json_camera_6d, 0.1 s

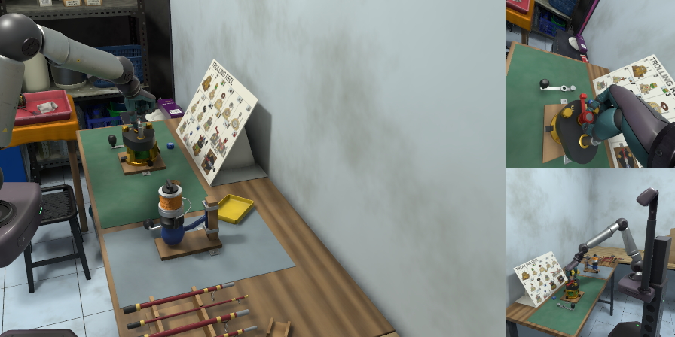R -361 -145 1601, -3 87 49, 23 -47 85, 11, tips 13 28 124, 16 64 126, 7 44 70, -10 42 62, -22 41 55. Base. Camera 794, 3 -88 -48
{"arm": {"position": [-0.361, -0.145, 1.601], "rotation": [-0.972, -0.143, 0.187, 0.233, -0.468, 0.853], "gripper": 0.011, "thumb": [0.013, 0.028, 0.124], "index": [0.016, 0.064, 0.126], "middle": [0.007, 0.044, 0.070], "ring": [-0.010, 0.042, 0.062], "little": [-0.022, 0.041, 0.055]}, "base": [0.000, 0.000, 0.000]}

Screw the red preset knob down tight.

{"arm": {"position": [-0.361, -0.145, 1.600], "rotation": [-0.972, -0.143, 0.188, 0.234, -0.467, 0.853], "gripper": 0.016, "thumb": [0.015, 0.023, 0.123], "index": [0.015, 0.068, 0.125], "middle": [0.007, 0.044, 0.069], "ring": [-0.010, 0.042, 0.062], "little": [-0.022, 0.041, 0.055]}, "base": [0.000, 0.000, 0.000]}
